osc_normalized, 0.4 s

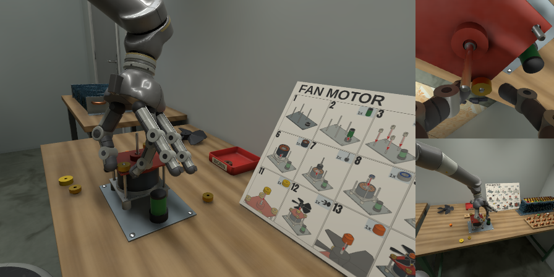R 397 -450 908, -32 -19 -93, 43 -90 4, 34, tips 0 -30 176, 30 125 157, 0 27 178, -30 124 157. Camera 223 -852 1111, 66 67 -33, 73 -69 5

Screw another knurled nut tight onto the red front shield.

[0.018, 0.011, 0.101, 0.168, -0.333, 0.119, 0.57, 0.000, 0.000, 0.000, 0.000, 0.000, 0.000, 0.000, 0.000, 0.000, 0.000, 0.000, 0.000]
